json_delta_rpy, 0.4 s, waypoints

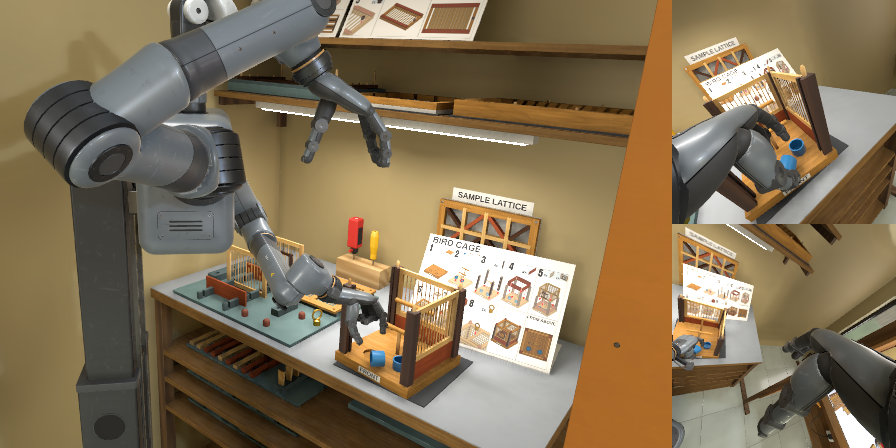R 301 -242 1441, 0 0 -100, 100 0 0, 96, tips 17 -13 122, 29 106 123, 6 107 125, -18 107 121. L 453 18 972, 29 -19 -94, -90 -39 -20, 29, tips 16 -15 123, 26 -78 125, 6 -44 75, -13 -41 66. Camera 94 -1092 1588, 22 93 -29, 98 -21 6

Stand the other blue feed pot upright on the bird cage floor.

{"right": {"position": {"x": 0.2, "y": 0.2, "z": -0.1}, "thumb": {"thumb_x": 0.0, "thumb_y": 0.1, "thumb_z": 0.0}, "index": {"index_x": 0.0, "index_y": -0.1, "index_z": 0.0}, "middle": {"middle_x": 0.0, "middle_y": -0.1, "middle_z": 0.0}, "ring": {"ring_x": 0.0, "ring_y": -0.1, "ring_z": 0.0}}, "left": {"position": {"x": -0.3, "y": 8.8, "z": -16.8}, "rotation": {"roll": -8.0, "pitch": 2.5, "yaw": 26.0}, "thumb": {"thumb_x": 0.0, "thumb_y": -0.3, "thumb_z": 0.0}, "index": {"index_x": -0.2, "index_y": -0.3, "index_z": 0.0}, "middle": {"middle_x": 0.0, "middle_y": -0.1, "middle_z": -0.7}, "ring": {"ring_x": -0.2, "ring_y": 0.0, "ring_z": 0.1}}}
